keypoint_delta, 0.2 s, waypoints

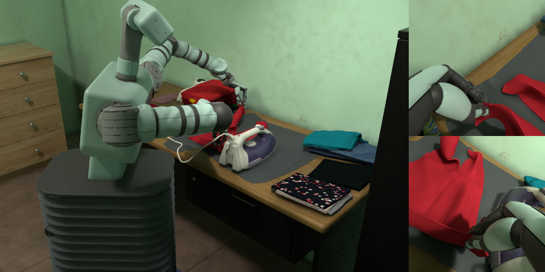R 46 735 1497, -16 98 15, 87 7 48, 0, tips 12 36 105, 19 44 106, 4 40 105. L 176 687 1831, 13 89 -44, -87 -11 -48, 0, tips 11 -32 105, 19 -42 105, 3 -39 106. Camera 788, 0 42 91, 100 1 0

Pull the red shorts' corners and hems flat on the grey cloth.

R500500500t507544469i495468480m501488492 L512522517498492485498493485t508458471i495529480m501515490
